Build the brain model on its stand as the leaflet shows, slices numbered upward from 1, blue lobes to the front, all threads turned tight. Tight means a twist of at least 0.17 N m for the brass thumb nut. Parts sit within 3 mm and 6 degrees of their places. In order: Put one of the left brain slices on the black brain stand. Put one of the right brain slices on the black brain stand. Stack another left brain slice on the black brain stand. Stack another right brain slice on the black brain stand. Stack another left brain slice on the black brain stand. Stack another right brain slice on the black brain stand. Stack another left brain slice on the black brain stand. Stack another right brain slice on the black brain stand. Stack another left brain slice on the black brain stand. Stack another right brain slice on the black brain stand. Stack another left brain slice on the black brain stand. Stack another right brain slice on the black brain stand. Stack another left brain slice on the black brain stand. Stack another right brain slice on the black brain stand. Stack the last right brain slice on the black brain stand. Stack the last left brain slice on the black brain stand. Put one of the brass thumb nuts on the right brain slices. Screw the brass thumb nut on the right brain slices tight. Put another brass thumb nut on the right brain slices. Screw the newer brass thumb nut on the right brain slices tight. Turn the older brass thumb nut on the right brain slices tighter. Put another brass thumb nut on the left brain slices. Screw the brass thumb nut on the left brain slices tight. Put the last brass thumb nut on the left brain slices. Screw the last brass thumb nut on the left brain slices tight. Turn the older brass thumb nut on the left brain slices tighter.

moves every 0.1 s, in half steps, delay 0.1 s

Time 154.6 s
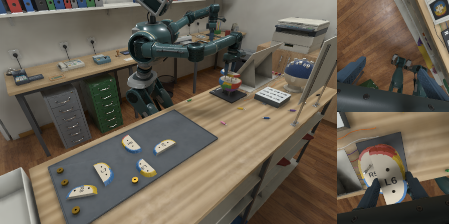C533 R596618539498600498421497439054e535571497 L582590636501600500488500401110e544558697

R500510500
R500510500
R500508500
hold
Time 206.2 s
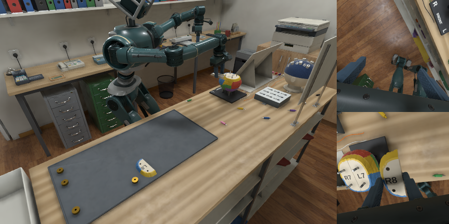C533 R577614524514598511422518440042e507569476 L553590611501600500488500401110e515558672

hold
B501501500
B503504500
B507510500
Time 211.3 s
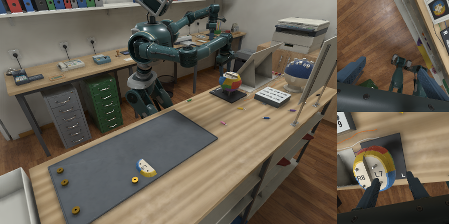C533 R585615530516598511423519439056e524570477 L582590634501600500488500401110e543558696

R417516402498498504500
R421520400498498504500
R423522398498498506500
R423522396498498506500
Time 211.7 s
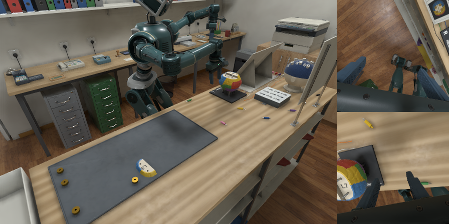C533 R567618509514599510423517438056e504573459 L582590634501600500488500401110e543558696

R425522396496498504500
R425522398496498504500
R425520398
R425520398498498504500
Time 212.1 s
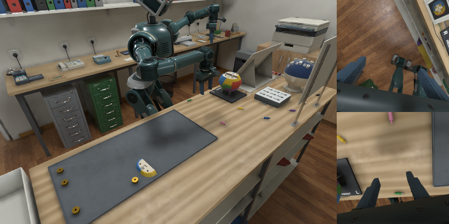C533 R550623486511599508424514437056e480575449 L582590634501600500488500401110e543558696

R425522398496498506500
R425522398
R425520398496500504500
R427520398496498504500
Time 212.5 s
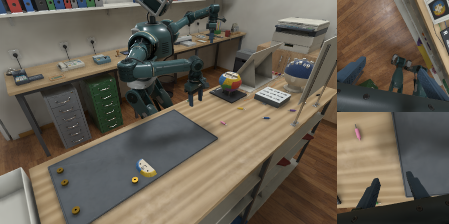C533 R533628463508599507424511436056e457575448 L582590634501600500488500401110e543558696

R427522398
R425522398498498504500
R425520398496498504500
R427520398496498502500e460496511
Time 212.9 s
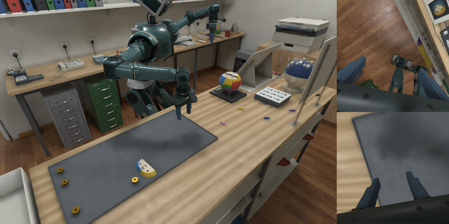C533 R516633440506600505425508435056e441573451 L581590634501600500488500401110e543558696

R427522398496498504500e468500509
R427520398e480500507
R427520398496498502500e486500502
R425522396496498504500
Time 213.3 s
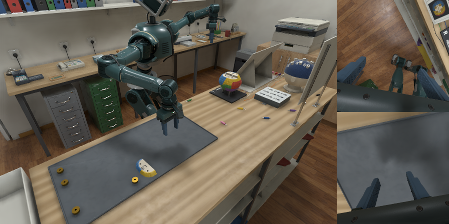C533 R500637418504600504425505434056e434572453 L582590634501600500488500401110e543559695

R425522396496498504500
R427522398496498504500
R434520406
R442520417496498502500
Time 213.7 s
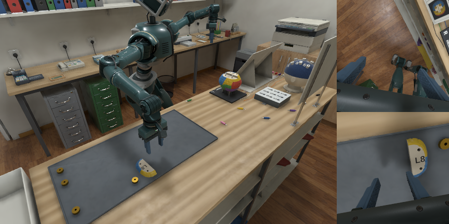C533 R483642395501600502426502433056e436573453 L582590634501600500488500401110e543558696

R456522437
R473526459498500502500
R487520478498500502500
hold
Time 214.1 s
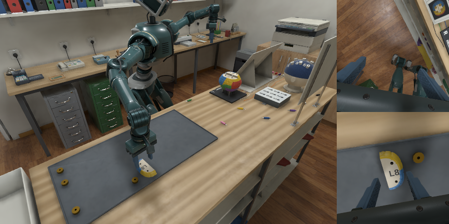C533 R474647383500600501426501432056e444575450 L582590634501600500488500401110e543559696

R500500500
hold
hold
R500516502
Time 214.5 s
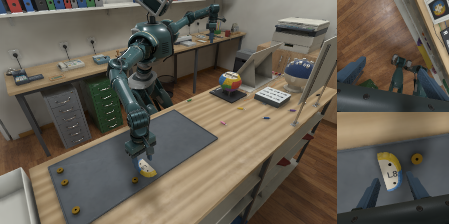C533 R474647383500600500427500432056e445575450 L582590634501600500488500401110e543558696

R498536504
R500542502
R500536500
R500524500
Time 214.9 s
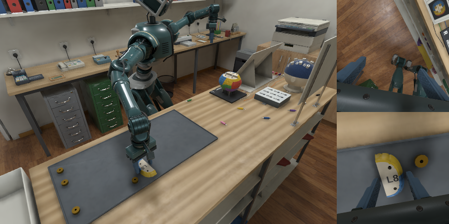C533 R474654383500600500427500432056e446576449 L582590634501600500488500401110e543558695

hold
hold
R498502500500500502460
R498502500500500502460
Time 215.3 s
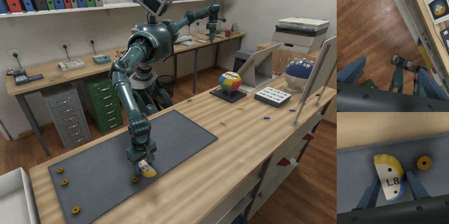C533 R474656383500600500426500432056e448577449 L582590634501600500488500401110e543558696

R498502500500500500460
R496502498500500500490
R498504498500500500490
R500504498500500500490
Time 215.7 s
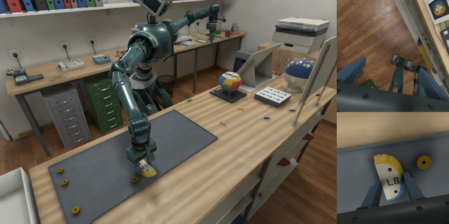C533 R473656383500600500426500432045e447577449 L582590634501600500488500401110e543558696

R500500500500500500490
R500498500
R500496500
R500494500
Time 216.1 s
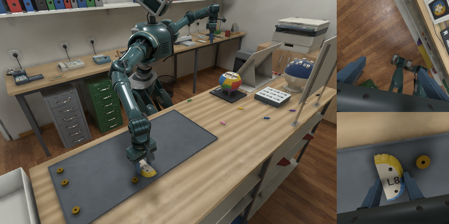C533 R473655383500600500426500432044e447577449 L582590634501600500488500401110e543559695

R500494500
hold
R500498500500500500490
hold
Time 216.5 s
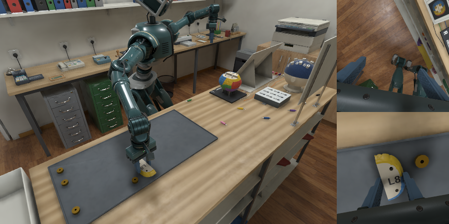C533 R473654383500600500426500432042e447576449 L582590634501600500488500401110e543559695

R502496500
R502494500
R500492500
R500494500
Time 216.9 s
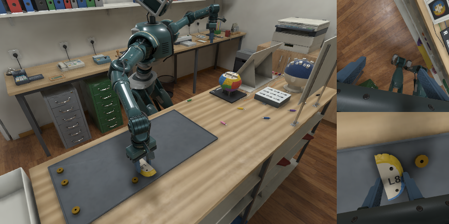C533 R473653383500600500426500432042e446576449 L582590634501600500488500401110e543558695

R500496500
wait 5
R498500500
hold
hold
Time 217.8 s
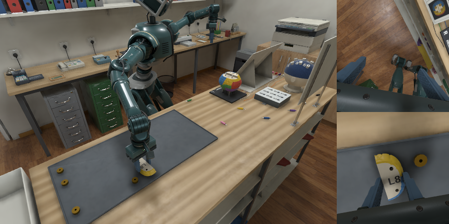C533 R473653383500600500426500432042e446576450 L582590634501600500488500401110e543558695

R502478502
R508456510
R531456539
R556468569498502502500
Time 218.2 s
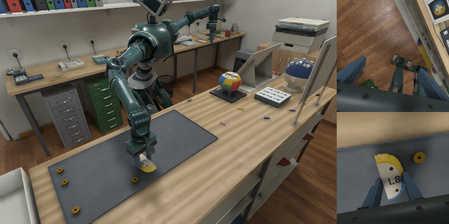C533 R475647385500600500426500432042e443575450 L582590634501600500488500401110e543558695

R570472588
R577474596500502502500e474498509
R579476600500502502500e488502502
R581476602e502500498
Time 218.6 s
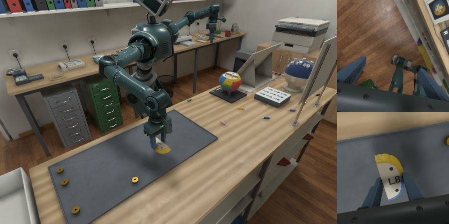C533 R491641405498600498425497433042e435572453 L581591634500600500488500401110e543559695

R579474602500500502500e516502494
R579476602498502502500
R581476600498502502500
R581474600
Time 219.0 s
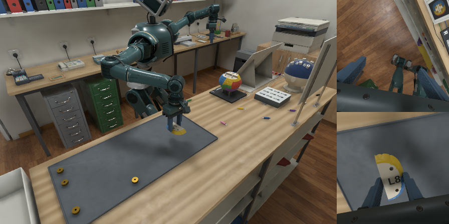C533 R508635427496600496425495434042e438573452 L582590634501600500488500401110e543559695

R579474600500502502500
R579476600
R579476600500502502500e588502488
R579476600498502504500e598498491
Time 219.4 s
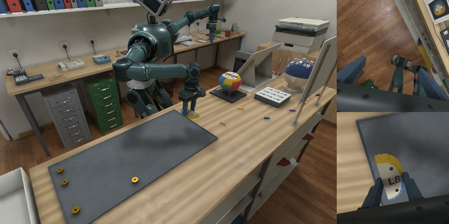C533 R526629449495600495424493435042e452575448 L582590634501600500488500401110e543559695

R579474600e606500501
R579474600498500502500e610500509
R579476600e615494519
R579476600500502502500
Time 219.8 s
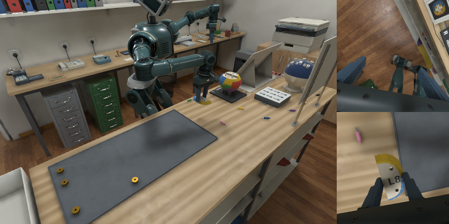C533 R544624471492599493424490436042e475574448 L582590634501600500488500401110e543558695

R579474598498502502500
R579474598498502502500
R579474600
R579476600498502500500e598464569
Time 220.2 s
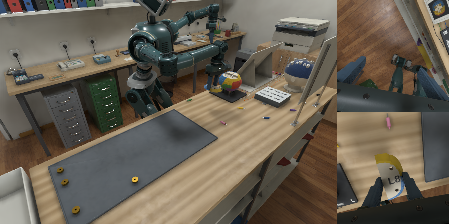C533 R562618493490599493423488437042e501573457 L582590634501600500488500401110e543558695

R579478598498502502500e592460580
R579480600498500502500
R577490602498500500500
R577500602498502500500
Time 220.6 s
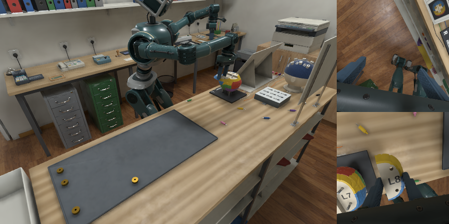C533 R579613516488599491423485438042e522566475 L582590634501600500488500401110e543559695

R568506594498502500500
R558510581498500500500
R546510561498500500500
R531508543
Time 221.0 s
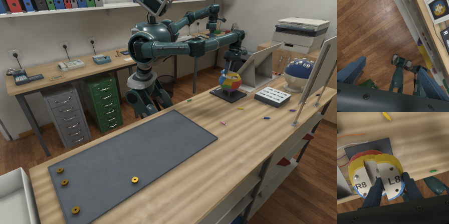C533 R594614535486599489422483439042e536566500 L582590634501600500488500401110e543559695

R517506522
hold
hold
hold
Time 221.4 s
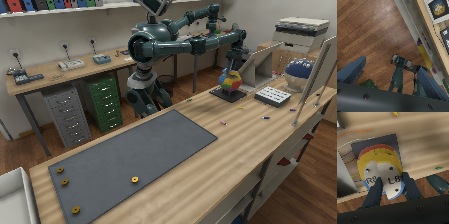C533 R597615540487599489422483439042e539566509 L582590634501600500488500401110e543559695

hold
hold
R502504500
R502508500
R500510500
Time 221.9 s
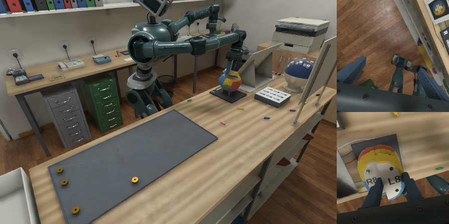C533 R597616540487599489422483439042e539567509 L582590634501600500488500401110e543559695

R500510500
R500512500
R500510500
hold
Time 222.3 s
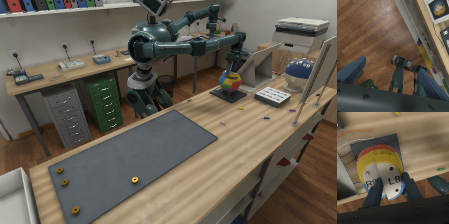C533 R597618540487599489422483439042e539568509 L582590634501600500488500401110e543559695

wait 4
R498500500
hold
hold
hold
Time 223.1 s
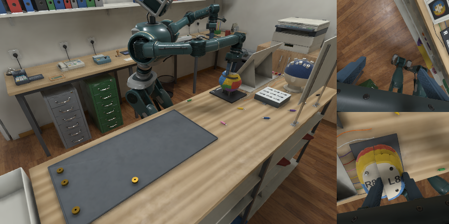C533 R597619540487599489422483439042e539568508 L582590634501600500488500401110e543559695

R500500500500500502510
R500500500500500502508
R500500500500500500500
hold
hold
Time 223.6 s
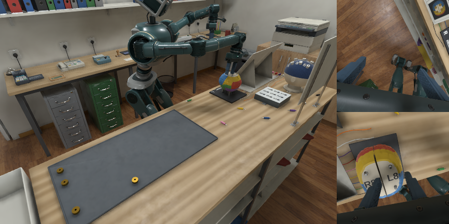C533 R597618540486598489422483439050e539568509 L581590634501600500488500401110e543559695

hold
R496480498
R488462490
R461466467
R430486442e461476395
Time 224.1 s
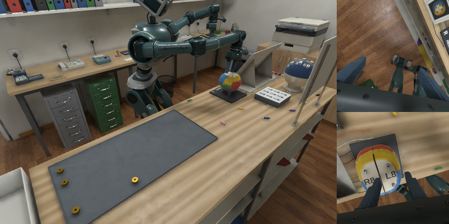C533 R595614539486598489423483439050e538566507 L582590634501600500488500401110e543559695

R416500422502496500500e443476377
R414506410502492500500e433496380
R419514402502486500500e425506390
R425520396502482500500e417510400
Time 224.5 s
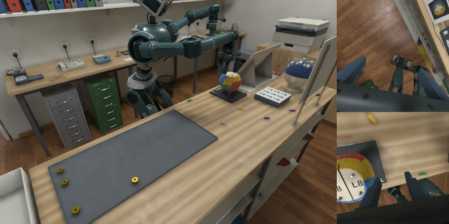C533 R579613523488599489424484437050e527563482 L582590634501600500488500401110e543559695

R429524394502480500500
R429524394504478500500
R429524394504478500500
R431522394502480498500
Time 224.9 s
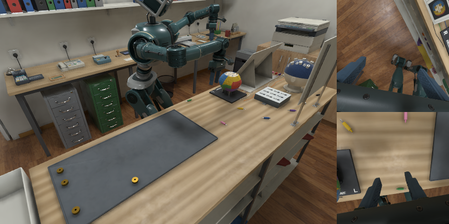C533 R562618500491599490434486426050e507566461 L582590634501600500488500401110e543559695

R431522396502480498500
R431522396502480500500
R431524396502480500500
R431524396502480500500
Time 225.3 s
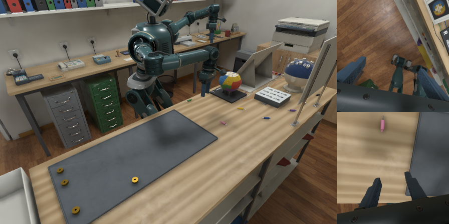C533 R547623476494599491447489416050e482570450 L582590634501600500488500401110e543559695

R431522396502480500500
R433522396504480500500
R433522394504480498500
R431522394502478498500
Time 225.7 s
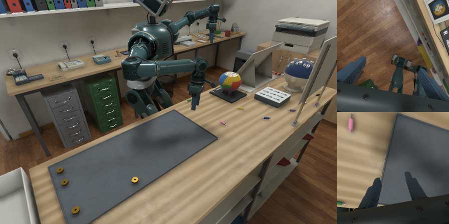C533 R531628453496600493460492409050e459573448 L582590634501600500488500401110e543559695

R431522396502478500500
R433522396502480500500
R433524396502480500500
R431524394502478500500
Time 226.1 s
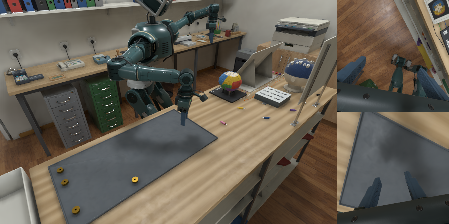C533 R516633430498600495475495403050e444574450 L582590634501600500488500401110e543559695

R431522394502478500500
R431522396502480500500
R433524396504480500500
R433524396504480500500
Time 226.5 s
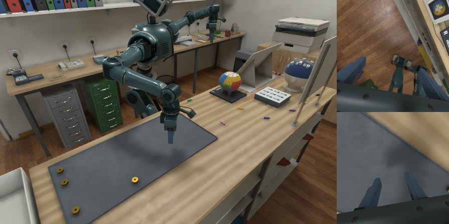C533 R500639406500600497491497400050e440574451 L582590634501600500488500401110e543559695

R440522406502480502500
R450522421500484502500
R464524443500488500500e548508491
R479526465500492500500e540504491
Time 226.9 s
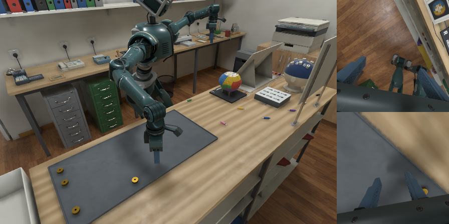C533 R486644386500600500504500400050e448576449 L582590634501600500488500401110e543559695

R494518484
hold
R500500500
hold
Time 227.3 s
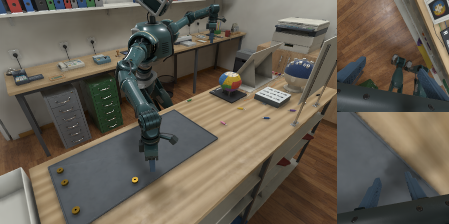C533 R483647381500600500508500400050e454576448 L582590634501600500488500401110e543558696

B499499500
R502500500 B496495500
B491487500
B486480500
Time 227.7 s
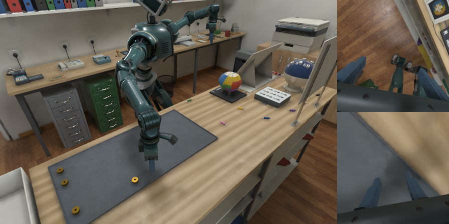C533 R483647380500600499508499400050e453576448 L581591634500600500488500401110e542558695

B482474499
B480473499
B481475499
B486480500
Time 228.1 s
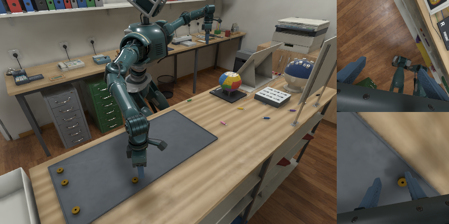C533 R472647372500600500508500400050e443576440 L570590626501600500488500401110e532558687

B492487500
hold
hold
hold
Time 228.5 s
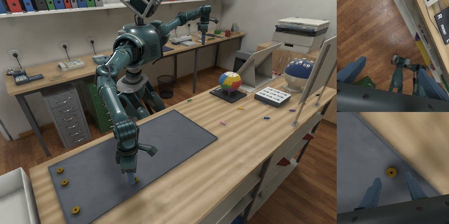C533 R466647368500600500508500400050e436576435 L564590621501600500488500401110e526558682

hold
hold
hold
hold
